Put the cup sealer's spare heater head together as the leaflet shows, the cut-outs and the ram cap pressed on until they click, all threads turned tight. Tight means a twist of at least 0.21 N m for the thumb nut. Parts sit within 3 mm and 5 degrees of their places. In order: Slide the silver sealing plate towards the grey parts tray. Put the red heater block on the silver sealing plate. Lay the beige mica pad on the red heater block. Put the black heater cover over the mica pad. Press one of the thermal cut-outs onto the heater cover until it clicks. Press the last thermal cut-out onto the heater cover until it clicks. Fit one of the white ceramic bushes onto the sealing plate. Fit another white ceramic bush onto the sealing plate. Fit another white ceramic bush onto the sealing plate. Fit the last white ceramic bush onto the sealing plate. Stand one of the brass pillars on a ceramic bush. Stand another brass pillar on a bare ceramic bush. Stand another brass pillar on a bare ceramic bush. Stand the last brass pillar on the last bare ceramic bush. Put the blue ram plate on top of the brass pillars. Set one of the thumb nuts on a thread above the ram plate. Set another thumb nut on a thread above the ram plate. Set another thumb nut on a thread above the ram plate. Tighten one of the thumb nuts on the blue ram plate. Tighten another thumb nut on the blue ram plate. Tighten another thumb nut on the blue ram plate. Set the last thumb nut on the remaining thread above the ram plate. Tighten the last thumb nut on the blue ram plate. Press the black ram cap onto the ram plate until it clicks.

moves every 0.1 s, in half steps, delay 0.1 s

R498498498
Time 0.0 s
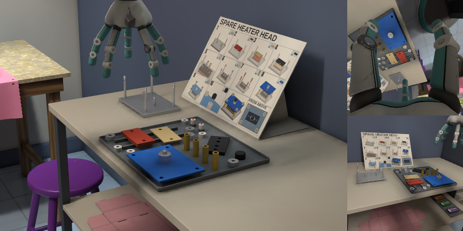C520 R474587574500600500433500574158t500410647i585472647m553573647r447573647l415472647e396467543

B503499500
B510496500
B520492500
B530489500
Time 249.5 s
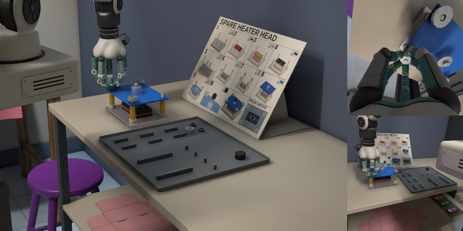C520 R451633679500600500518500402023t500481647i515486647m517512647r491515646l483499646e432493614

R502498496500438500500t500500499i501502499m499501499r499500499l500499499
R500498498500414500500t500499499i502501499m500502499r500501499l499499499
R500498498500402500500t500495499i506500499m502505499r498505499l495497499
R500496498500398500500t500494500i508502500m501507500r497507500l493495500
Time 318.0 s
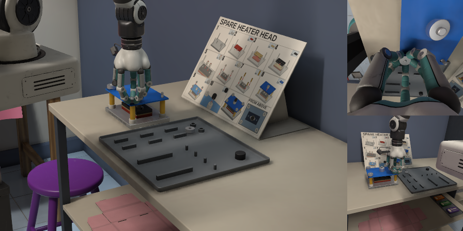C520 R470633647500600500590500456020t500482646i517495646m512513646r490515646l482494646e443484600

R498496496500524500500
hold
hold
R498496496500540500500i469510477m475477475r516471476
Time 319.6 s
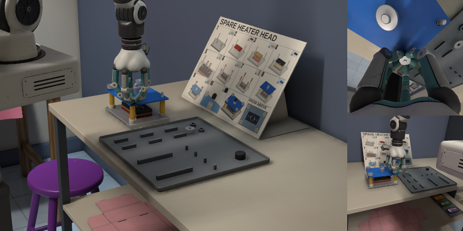C520 R470633647500600501522501402020t500482647i516493646m513513646r492516646l482495646e443484600

hold
R498496496498506500500
R498496496498526500500t501524485i471513478r513468475l533505476
R498494496500544502500
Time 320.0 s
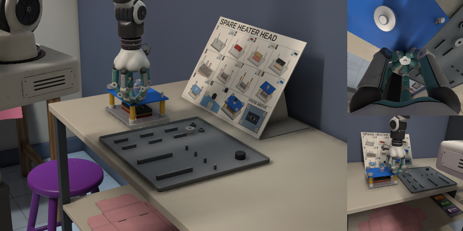C520 R470633647500600500518500402020t500482646i516493646m513513646r492516646l483495646e443484600

R498494496500534502500
R498496496500516500500t501524485i472514478m470481475
hold
hold
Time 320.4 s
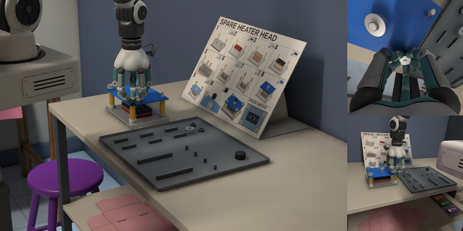C520 R470633647500600500500500400020t500482647i516493646m513513646r492516646l483495646e443484600

R498494496500526500500t501524485m469481475r512467475l533505476
R498494496500548500500t501524485i472515478m468481474
R498496496500538502500t501524485m468482474r511467475
Rt501524485i473516479r510466476l533504476
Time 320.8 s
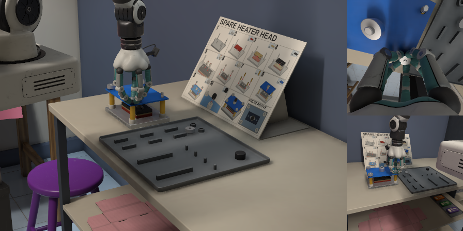C520 R470633647500600501481501402021t500482647i516492646m514513646r493516646l483495646e443484600

Rt502524485i474517479r509466476l534503476
Rt502524485i475518479m468482474l533502477
Rt501519489i479510485m475482480r510473481l526502483
Rt500507497i493505496m492494496r503490496l510501496
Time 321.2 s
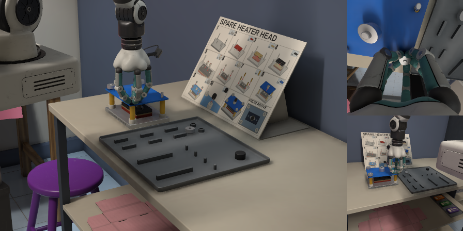C520 R470633647500600501478500402020t500482647i515492646m506517646r493516646l483495646e443484600

R498494496500496500500t500499500i500501500m505498501r499500500l499500500
R500496496500478500500i500501500m504499501r499501500
R500498496500454500500t500500499i499501499m503499500r498501500l499500500
R500498498500430500500i499501499m503499500l499500500
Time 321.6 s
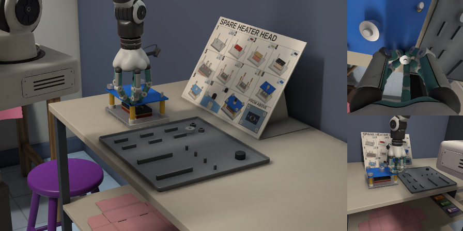C520 R470633647500600501489500401024t500479648i518490647m509517647r492518646l481495647e443484600

R500498498500410500500t500498499i501500498m505500499r498502499l497500499
R500498498500400500500t500494499i505498498m508503499r495504500l494498499
R500498498500400500500t500492499i507498498m507505499r493506500l493497499
R500498498500400500500t500495500i507500500m503505500r494504500l495497500
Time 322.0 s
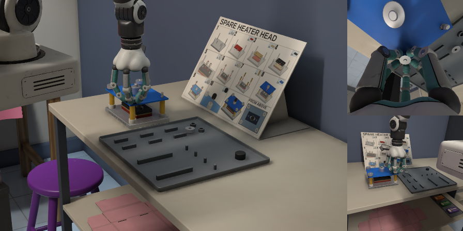C520 R470633647500600500553500415032t500475646i521491646m515518646r489520646l477494646e443484600

R500498496500400500500i504501501r496502500
R500498496502400500500l499499501
R500498498502400500500r499500501
R500498498500400500500m499501500
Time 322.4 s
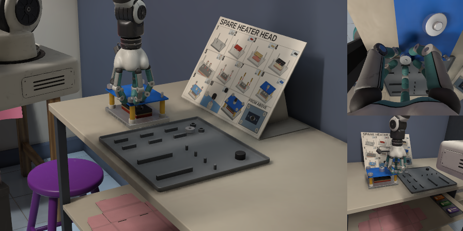C520 R470633647500600500596500473040t500472646i527491646m517522646r484523646l473491646e443484600

R500498498500400500500
R500498498500400500500
R500498498500398500500
R500498498500398500500
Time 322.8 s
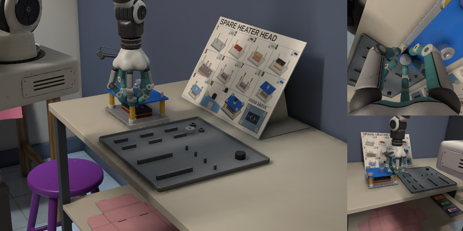C520 R470633647500600500589500546040t500472646i527491646m516523646r483523647l473491647e443484600

R500498496500400500500
R500498496500400500500
R500498498502400500500
R500498498502400500500
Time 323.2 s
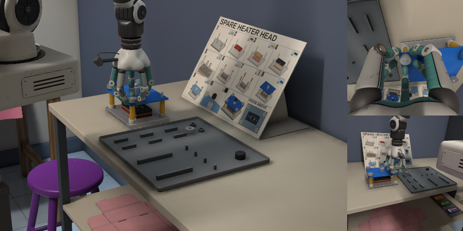C520 R470633647500600500534500594040t500472646i527491646m516523646r483523647l473491647e443484600

R500494496500406500500
R504478496500438500500
R510462495500472500500
R523464489500480500500
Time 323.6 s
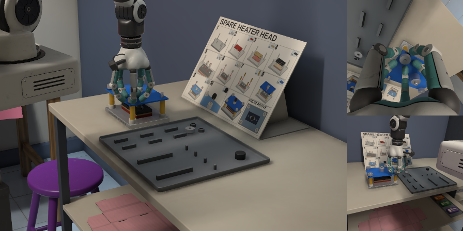C520 R470630647500600500479500598040t500472646i527491646m516523646r483523647l473491647e442482598

R537476484500472500500
R545490481500468500500
R547498483500466498500
R547504481500464498500
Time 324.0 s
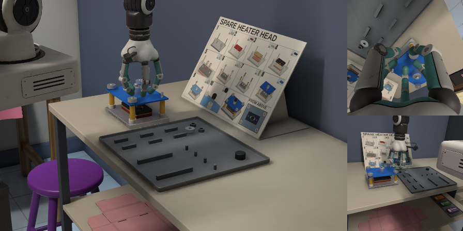C520 R478626644500600500459500591040t500472646i527491646m516523646r483523647l473491647e445481595

R547508481500464500500
R547510479500464500500
R547512479500464500500
R549514481500464498500
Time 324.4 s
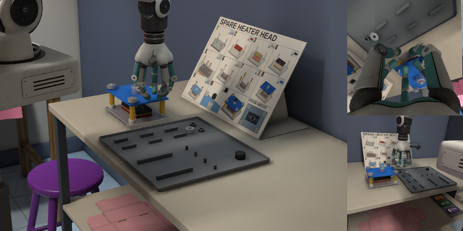C520 R489628641500600500436500577040t500472646i527491646m516523646r483523647l473491647e451484594

R549518481500464498500
R547518481500464500500
R547520479500464500500
R549522481502464498500
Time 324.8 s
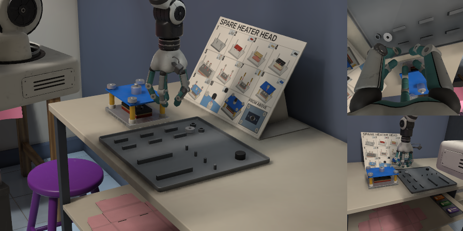C520 R499633638499600500418500557040t500472646i527491646m516523646r483523647l473491647e458489594

R547526483502464498500
R541528484500468500500
R535528484500472500500
R525526488500480498500
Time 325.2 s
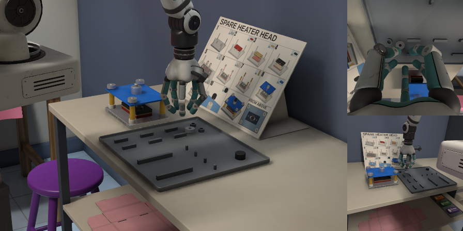C520 R509639635499600500406499535040t500472646i527491646m516523646r483523647l473491647e465494594

R515522491500488498500
R508512496
hold
R500498498
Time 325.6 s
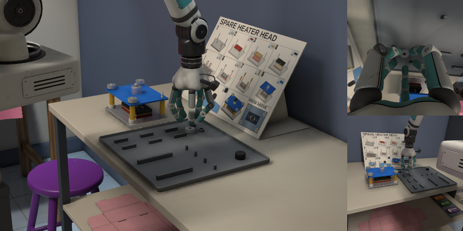C520 R512643634500600500404500527040t500472646i527491646m516523646r483523647l473491647e467497595

hold
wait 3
R500512498
R500524500
R500530500
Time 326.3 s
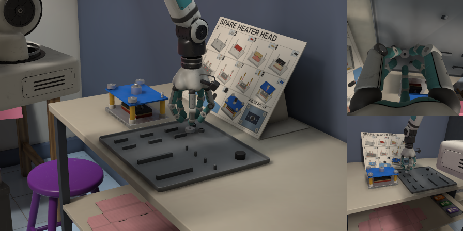C520 R512645633500600500404500527040t500472646i527491646m516523646r483523647l473491647e468499596

R500524500
R500522498
R500518498
R500510498
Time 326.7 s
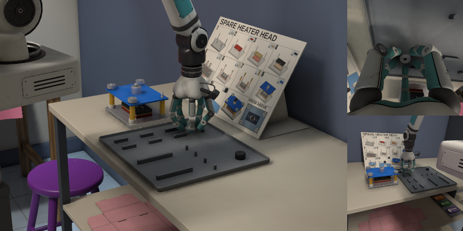C520 R512650634500600500404500527040t500472646i527491646m516523646r483523647l473491647e470503598

hold
hold
Rt500501500i499500500m500499500r501498500l502501500
Rt500505500i496501500m498496500r503495500l505502500
Rt500508500i493503500m496493500r505493500l508503500
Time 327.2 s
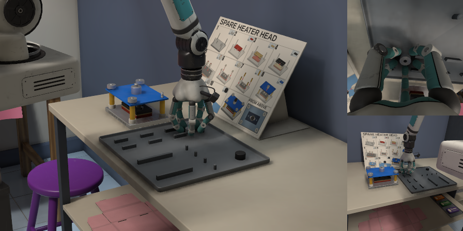C520 R512651634500600500404500527038t500473646i526491646m516522646r484521647l475492647e470503598

Rt500510500i490503500m494491500r507491499l510503499
Rt500505500i493502500m497496500r504495499l506502499
Rl505502500
Rt500503499i498501499m497497498r503496498l503501499
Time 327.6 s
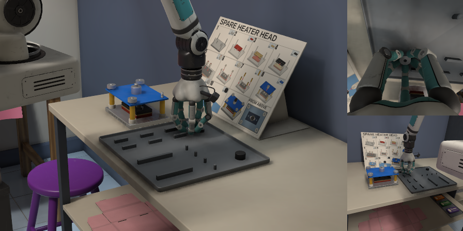C520 R512651634500600500404500527025t500480647i519494647m513517647r488516647l481494647e470503598

Rt500507497i493503496m494492496r506492496l508503496
Rt500510495i488504493m491488493r509488492l513504492
Rt500511495i487504493m490487492r509487492l514504492
Rt500510495m491488492
